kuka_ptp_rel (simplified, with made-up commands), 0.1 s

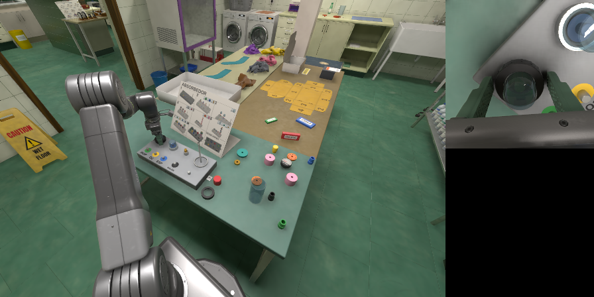R joints 33 61 54 0 65 90, 577 -417 64, 0 0 -100, -84 55 0, 67. Torso joints 472. Base. Head -52 45. Camera -118 -66 696, 43 -56 -71, -79 -62 0

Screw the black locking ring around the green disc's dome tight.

PTP_REL {A1 0.00, A2 -0.06, A3 0.01, A4 0.02, A5 0.00, A6 -11.88}
